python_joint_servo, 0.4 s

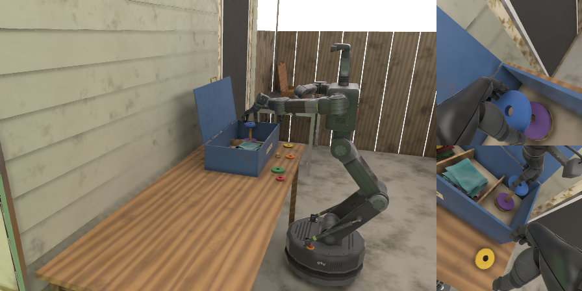R joints 85 67 -84 139 64 -84 73, 338 -220 977, -21 0 -98, 98 0 -21, 87, tips 15 -4 124, 21 98 125, 4 98 125, -12 98 122, -28 98 106. L joints 83 -11 -86 46 58 -58 39, 601 -162 946, 0 1 -100, -91 42 0, 86, tips 15 3 125, 21 -97 126, 4 -99 126, -13 -95 122, -28 -95 107. Torso joints 317. Base. Camera -21 2176 1572, 33 -89 -31, -94 -35 1
right.servo_j([1.476, 1.162, -1.475, 2.426, 1.115, -1.469, 1.273])
right.gripper.move(0.087)
right.move_thumb(0.015, -0.004, 0.124)
right.move_index(0.021, 0.098, 0.125)
right.move_middle(0.004, 0.098, 0.125)
right.move_ring(-0.012, 0.098, 0.122)
right.move_little(-0.028, 0.098, 0.106)
left.servo_j([1.452, -0.198, -1.506, 0.805, 1.010, -1.014, 0.686])
left.gripper.move(0.086)
left.move_thumb(0.015, 0.003, 0.125)
left.move_index(0.021, -0.097, 0.126)
left.move_middle(0.004, -0.099, 0.126)
left.move_ring(-0.013, -0.095, 0.122)
left.move_little(-0.028, -0.095, 0.107)
torso.move(0.317)
base.move(0.000, 0.000, 0.000)

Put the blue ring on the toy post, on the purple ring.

right.gripper.move(0.086)
right.move_ring(-0.012, 0.099, 0.122)
left.servo_j([1.442, -0.199, -1.511, 0.805, 1.001, -1.007, 0.694])
left.gripper.move(0.071)
left.move_thumb(0.015, -0.013, 0.126)
left.move_index(0.021, -0.088, 0.128)
left.move_middle(0.004, -0.095, 0.126)
left.move_ring(-0.013, -0.094, 0.122)
